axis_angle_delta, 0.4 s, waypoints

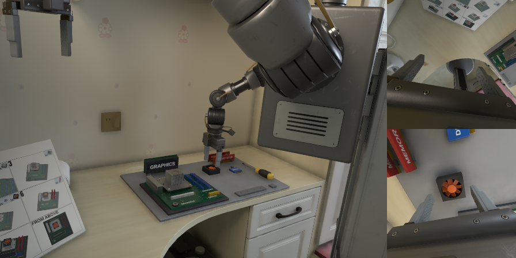R 459 -494 825, 0 0 -100, -84 55 0, 78. L 556 310 1306, 0 0 -100, 0 -100 0, 110. Base. Camera 9 787 1351, 38 -88 -27, -91 -41 7

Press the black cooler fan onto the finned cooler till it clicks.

right position: 0.0 0.0 -4.1; rotation: -0.23 0.79 -0.57 0.9
left position: 0.0 0.0 0.0
